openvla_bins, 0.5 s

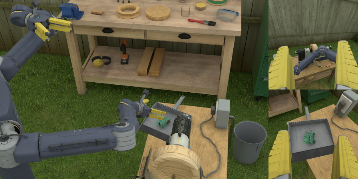R 118 108 1924, 65 6 76, 66 46 -60, 110. L -309 -240 1475, 83 38 -40, -54 40 -74, 110. Camera 1515, -5 -76 -65

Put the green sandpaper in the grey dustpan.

done
